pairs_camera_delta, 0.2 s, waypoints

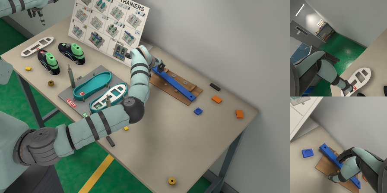R 42 -106 1547, -1 64 77, 75 -51 43, 44, tips 13 11 105, 18 67 105, 3 67 105. L -519 -376 1648, -1 64 77, 72 54 -44, 76, tips 12 6 104, 18 -81 107, 3 -85 106. Base. Camera 1195, 1 -64 -77

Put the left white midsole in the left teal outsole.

R: position x=-1 y=-1 z=+0 rotation rx=+0.0 ry=+0.1 rz=-0.1 grip=+1 thumb thumb_x=+0 thumb_y=+0 thumb_z=+0 index index_x=+0 index_y=+0 index_z=+0 middle middle_x=+0 middle_y=+0 middle_z=+0 | L: position x=-1 y=+0 z=+1 rotation rx=-0.1 ry=+0.1 rz=-0.1 grip=-1 thumb thumb_x=+0 thumb_y=+0 thumb_z=+0 index index_x=+0 index_y=-4 index_z=-1 middle middle_x=+0 middle_y=+0 middle_z=+0 | base forward=+0 left=-11 turn_left=+1.5
